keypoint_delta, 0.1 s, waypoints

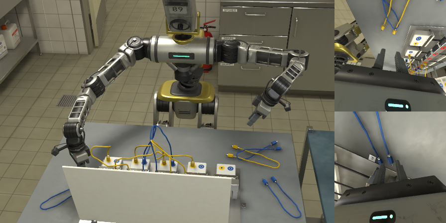R -388 1189 1284, 7 99 -11, -50 13 86, 29. L 309 1037 1411, -45 88 15, -33 0 -94, 28. Base. Camera 1240, -2 57 82, 100 4 0

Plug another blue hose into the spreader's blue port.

R501509499502499500502499500 L500500500500500499500500499 B499500500
